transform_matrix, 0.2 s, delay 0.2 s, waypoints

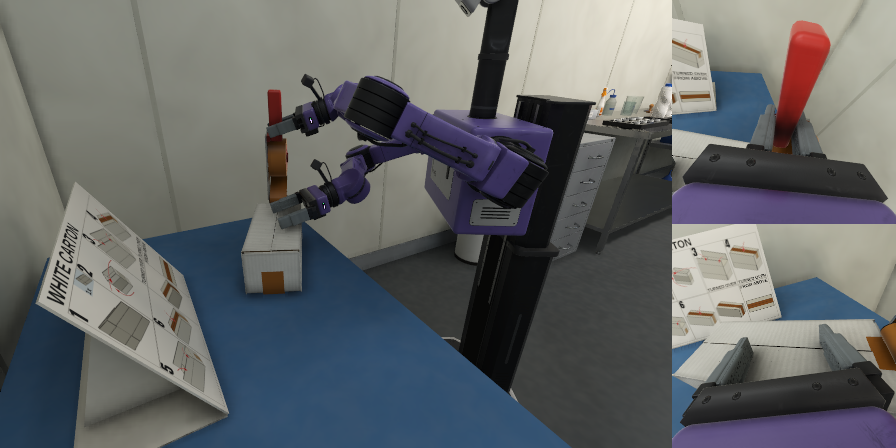R 547 80 126, 90 35 -26, 37 -93 0, 94. L 577 -53 315, 94 6 -33, 10 -99 12, 26. Base. Camera 389 882 473, 1 -91 -42, -100 -2 1
right matrix: 0.246 0.366 0.897 0.547 0.095 -0.930 0.354 0.080 0.965 -0.001 -0.264 0.126; gripper: 0.094
left matrix: 0.323 0.104 0.941 0.577 0.147 -0.987 0.059 -0.053 0.935 0.119 -0.335 0.315; gripper: 0.026
base: 0.000 0.000 0.000

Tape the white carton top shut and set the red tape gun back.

right matrix: 0.268 0.369 0.890 0.547 0.108 -0.930 0.353 0.081 0.957 0.002 -0.289 0.116
left matrix: 0.332 0.109 0.937 0.576 0.125 -0.990 0.071 -0.023 0.935 0.094 -0.342 0.315; gripper: 0.000
